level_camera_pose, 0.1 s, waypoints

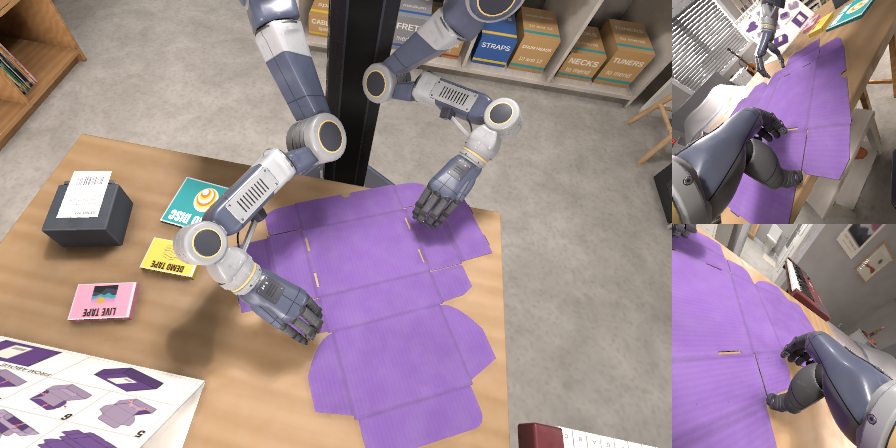R -37 693 205, 18 98 -9, 88 -20 -43, 62, tips 15 8 124, 21 85 126, 4 86 125, -12 86 122, -27 88 110. L 247 692 454, -14 98 -15, 68 21 70, 63, tips 17 -7 125, 21 -85 126, 4 -86 125, -12 -86 122, -27 -88 110. Base. Camera 1475, 5 86 50, 100 -5 0
R491673301518598491588480457062t500500500i500500500m500500500r500500500l500500500 L562673363486598485568521570063t500500500i500500500m500500500r500500500l500500500 B500500500

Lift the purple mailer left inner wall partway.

R490673301520598492592479467062t499500500m500499500r500501500 L566673353483598487579522558062t499498500m500501500 B500501500
